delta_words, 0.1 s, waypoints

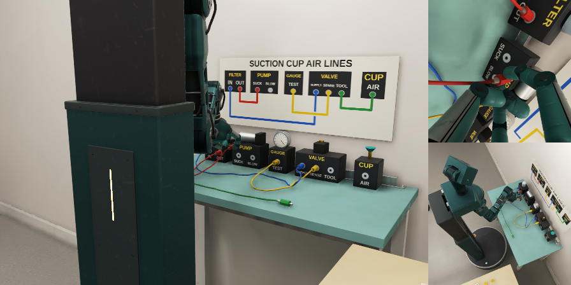R 55 294 1337, 44 67 60, 46 -74 49, 24, tips 0 29 107, 14 8 151, -14 8 151. Base. Camera 376, 0 20 98, 100 0 0

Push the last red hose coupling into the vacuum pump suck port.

R left 2 away 7 tipnear 1 ccw 3 close 15t500500499i490494495m509494495 B500500500
